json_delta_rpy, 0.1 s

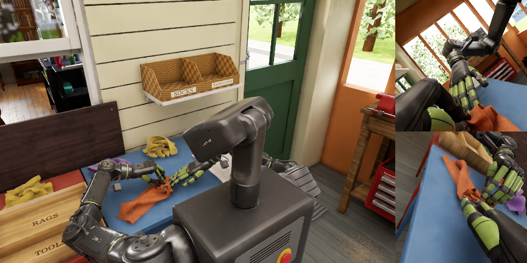R 455 -139 802, 3 10 -99, 39 91 10, 30, tips 55 104 74, 27 143 96, 4 153 102, -18 145 98, -40 123 86. L 513 -20 848, -16 -59 -79, 21 76 -61, 0, tips 13 -38 125, 21 -50 126, 4 -50 126, -13 -47 122, -28 -49 109. Base. Camera -309 326 1536, 75 -48 -46, -54 -84 -2

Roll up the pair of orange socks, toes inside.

{"left": {"position": {"x": 0.0, "y": 0.0, "z": 1.0}, "thumb": {"thumb_x": -2.0, "thumb_y": 18.0, "thumb_z": 7.0}, "index": {"index_x": 1.0, "index_y": -14.0, "index_z": 4.0}, "middle": {"middle_x": 0.0, "middle_y": -11.0, "middle_z": 2.0}, "ring": {"ring_x": -1.0, "ring_y": -10.0, "ring_z": 1.0}, "little": {"little_x": -1.0, "little_y": -6.0, "little_z": 0.0}}}
